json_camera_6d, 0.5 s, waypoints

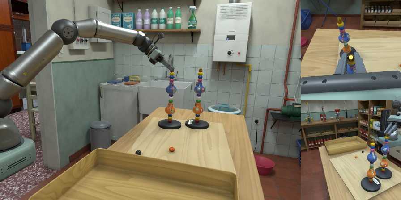R 107 -161 1107, 75 66 2, -16 22 -96, 17. Camera 406, 2 -97 -22
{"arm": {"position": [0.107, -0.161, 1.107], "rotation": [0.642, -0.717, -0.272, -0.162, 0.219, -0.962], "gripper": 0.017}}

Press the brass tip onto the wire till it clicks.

{"arm": {"position": [0.107, -0.166, 1.106], "rotation": [0.649, -0.712, -0.269, -0.164, 0.214, -0.963], "gripper": 0.032}}
